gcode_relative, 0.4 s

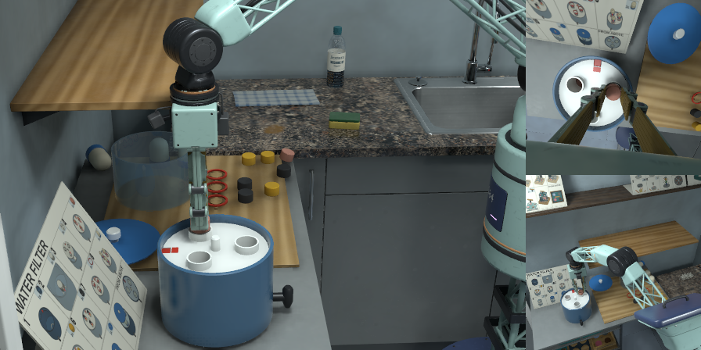R 888 409 200, 0 0 -100, 0 -100 0, 37. Camera 837 1749 946, -5 -89 -45, -100 5 0

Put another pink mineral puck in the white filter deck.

G91 G1 X0.5 Y0.3 Z-9.3 A0.0 B0.0 C0.0 S22.7
